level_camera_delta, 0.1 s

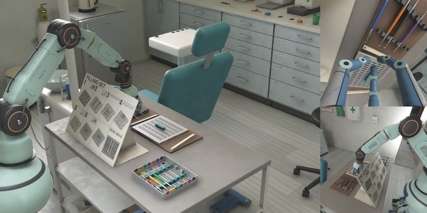R -156 929 1853, 18 97 15, 75 -23 62, 20, tips 0 -18 147, 16 9 147, -15 9 147. Base. Camera 1015, -1 44 90, 100 3 0

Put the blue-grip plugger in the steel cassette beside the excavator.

R461509533492499510501t500500500i500500500m501500500 B500500500
